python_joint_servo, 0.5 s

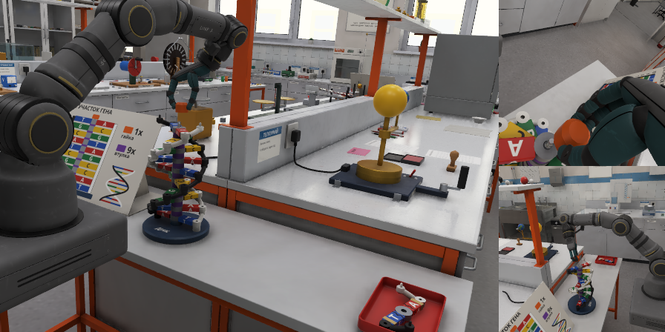R joints 3 40 -3 56 31 107 -101, 482 41 332, -24 -11 -97, -24 97 -5, 24, tips 13 21 104, 18 57 105, 3 57 105. Torso joints 573. Base. Camera -341 -646 487, 83 49 -27, 52 -85 7
arm.servo_j([0.048, 0.694, -0.056, 0.978, 0.544, 1.873, -1.761])
arm.gripper.move(0.024)
arm.move_thumb(0.013, 0.021, 0.104)
arm.move_index(0.018, 0.057, 0.105)
arm.move_middle(0.003, 0.057, 0.105)
torso.move(0.573)
base.move(0.000, 0.000, 0.000)

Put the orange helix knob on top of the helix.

arm.servo_j([0.031, 0.712, -0.041, 0.964, 0.531, 1.887, -1.785])
arm.gripper.move(0.009)
arm.move_thumb(0.014, 0.036, 0.100)
arm.move_index(0.017, 0.046, 0.102)
arm.move_middle(0.003, 0.052, 0.103)
